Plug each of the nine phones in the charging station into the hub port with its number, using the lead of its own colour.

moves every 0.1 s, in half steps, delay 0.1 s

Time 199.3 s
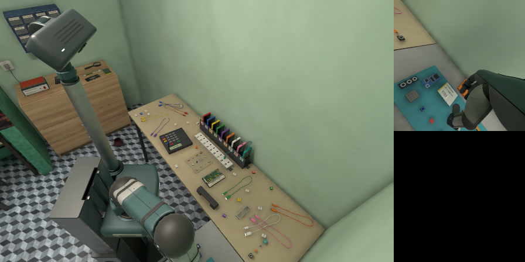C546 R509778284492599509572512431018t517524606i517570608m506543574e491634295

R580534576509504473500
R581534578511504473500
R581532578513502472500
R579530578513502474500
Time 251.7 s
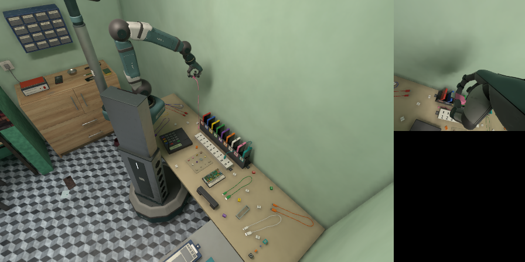C546 R497686552475597500592524530003t518534606i522558608m507546563e412592504

R502504498
R500504500500498498500
hold
R500502498
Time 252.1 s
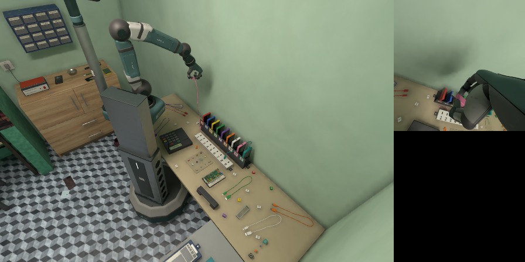C546 R498688551477597499592522531004t519533606i518558608m507546563e412592504

R500504498500500498500
R500506500
R500504500
R500502500500498498500
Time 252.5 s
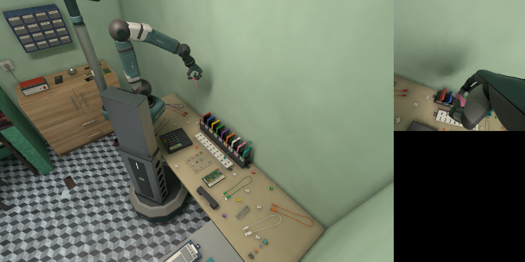C546 R497689551478597499592521532004t519533606i518558608m507546563e412592504

R500504500
hold
R500504498
R500504498500500498500
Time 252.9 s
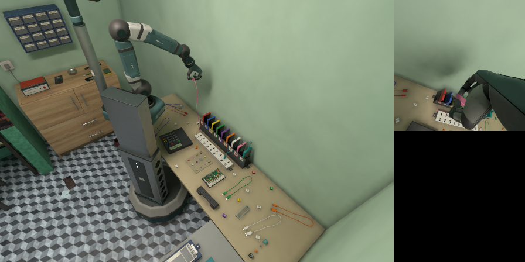C546 R497689551479598499592521533004t519533606i518558608m507546563e412592504

R500504500500498498500
R500504500
R500504500
R500504500500500498500
